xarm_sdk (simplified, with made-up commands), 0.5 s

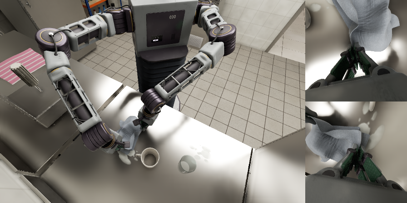R 617 -363 44, -14 13 -98, 71 -68 -19, 4. L 545 -221 42, -4 -17 -99, -70 -70 15, 2. Camera 847 -264 705, -55 15 -82, 24 97 2
right.set_servo_cartesian([617.0, -362.6, 44.0, -168.8, 0.0, 46.5])
right.set_gripper_position(29)
left.set_servo_cartesian([544.8, -220.8, 42.4, 171.6, -5.2, -43.9])
left.set_gripper_position(15)

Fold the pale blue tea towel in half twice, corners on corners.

right.set_servo_cartesian([624.4, -369.2, 36.7, -168.5, 0.1, 46.4])
right.set_gripper_position(0)
left.set_servo_cartesian([551.5, -227.4, 41.8, 171.7, -5.4, -43.9])
left.set_gripper_position(0)
